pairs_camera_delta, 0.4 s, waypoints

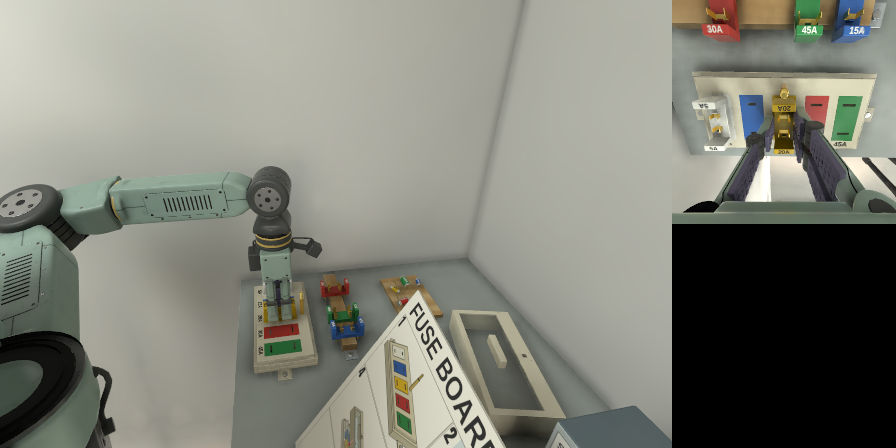R -112 163 712, -1 88 47, 20 46 -86, 23. Base. Camera 524, 2 -89 -46

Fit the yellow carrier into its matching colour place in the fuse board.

position x=+0 y=+12 z=+6 rotation rx=-0.1 ry=+0.0 rz=+0.1 grip=-23 | base forward=+0 left=+0 turn_left=+0.0
